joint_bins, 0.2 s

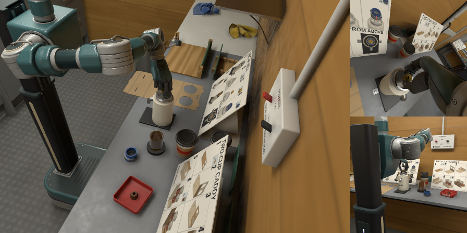R joints 106 1 -107 96 -97 102 -37, 488 79 190, -1 0 -100, 61 -79 0, 15, tips 16 32 124, 25 62 125, 6 62 125, -10 40 59, -21 40 53. Torso joints 691. Base. Camera 689 -745 912, -12 68 -72, 96 25 8

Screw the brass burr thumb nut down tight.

110 116 141 89 152 163 186 1 128 128 128 128 128 128 128 128 128 128 128 128 128 129 127 128 128 128 128
